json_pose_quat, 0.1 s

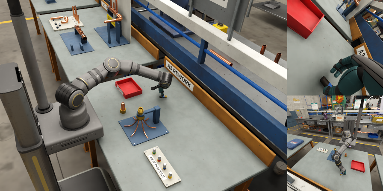R 627 93 35, 9 -3 -100, 36 93 0, 32, tips 12 17 104, 20 61 105, 5 61 105. Base. Camera -69 -958 1024, 37 69 -63, 89 -45 3
{"arm": {"position": [0.627, 0.093, 0.035], "rotation": [0.048, 0.183, 0.982, -0.009], "gripper": 0.032, "thumb": [0.012, 0.017, 0.104], "index": [0.020, 0.061, 0.105], "middle": [0.005, 0.061, 0.105]}, "base": [0.000, 0.000, 0.000]}

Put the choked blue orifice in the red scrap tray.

{"arm": {"position": [0.628, 0.092, 0.020], "thumb": [0.013, 0.017, 0.104], "index": [0.021, 0.061, 0.105]}}
